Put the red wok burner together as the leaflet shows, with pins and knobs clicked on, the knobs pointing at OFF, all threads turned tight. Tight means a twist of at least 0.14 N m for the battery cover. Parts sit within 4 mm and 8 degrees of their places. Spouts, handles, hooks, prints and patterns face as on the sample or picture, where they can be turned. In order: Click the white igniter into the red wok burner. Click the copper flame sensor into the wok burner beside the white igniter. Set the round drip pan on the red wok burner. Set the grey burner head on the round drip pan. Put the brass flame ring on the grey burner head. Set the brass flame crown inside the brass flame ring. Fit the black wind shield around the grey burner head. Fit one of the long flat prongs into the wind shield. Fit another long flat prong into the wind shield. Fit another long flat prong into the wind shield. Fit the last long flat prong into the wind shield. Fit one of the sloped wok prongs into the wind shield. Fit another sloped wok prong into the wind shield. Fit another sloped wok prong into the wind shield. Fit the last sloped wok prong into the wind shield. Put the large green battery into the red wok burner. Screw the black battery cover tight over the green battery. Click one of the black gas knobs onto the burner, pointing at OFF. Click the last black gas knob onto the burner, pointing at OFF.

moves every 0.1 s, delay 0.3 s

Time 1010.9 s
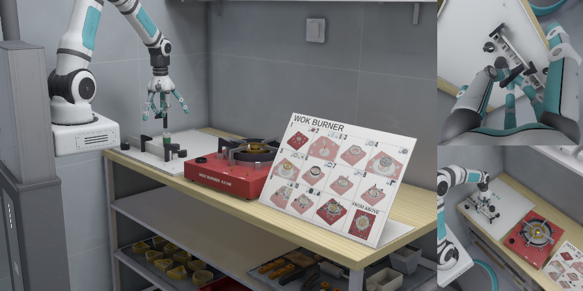C516 R449608748500600500444500583005t500491646i589471645m507509646r494509646l407470644e405487676

R558499470499509500500
R557499469500509499500
R557499469500509499500
R557499469499509499500
R558500470499509499500
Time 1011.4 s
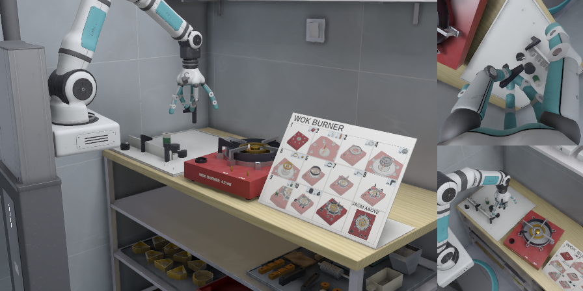C516 R480604733499600500459500591005t500491646i589471645m507509646r494509646l411471645e417489674

R557500470500508499500
R557499470500508499500
R557499469500509499500
R557499469500509499500
R557499470500509499500r508485490
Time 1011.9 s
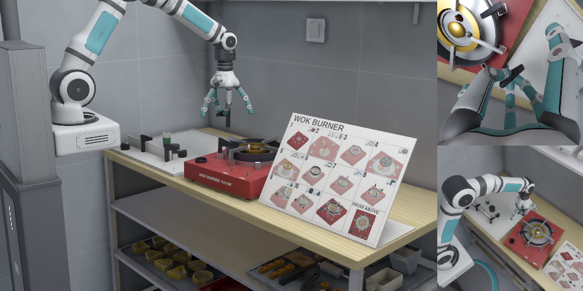C516 R511604717499600500474500597005t500491646i589471645m507509646r494509646l410471645e433497673

R557500471499509499500
R556505471499508499500
R552510472500508499500
R539518478500506499500
R525525486500503499500
